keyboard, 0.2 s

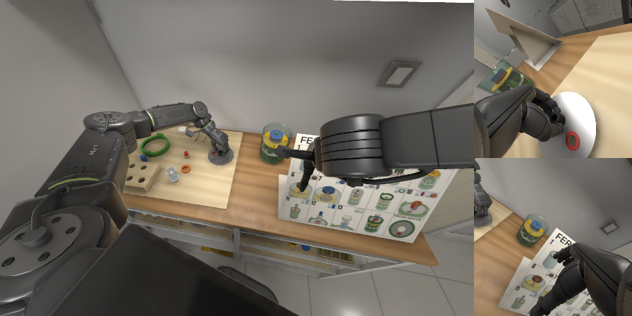R 169 316 228, 0 100 0, 41 0 91, 81, tips 13 -10 103, 18 89 104, 3 90 105, -11 90 102, -24 88 86. L -74 528 486, 0 100 0, -92 0 39, 14, tips 12 -25 104, 21 -52 105, 5 -52 104, -8 -34 48, -18 -35 43. Base. Head 24 49. Camera 1422, 0 76 65, 100 0 0

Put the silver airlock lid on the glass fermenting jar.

L> d1 r21 q1 x14
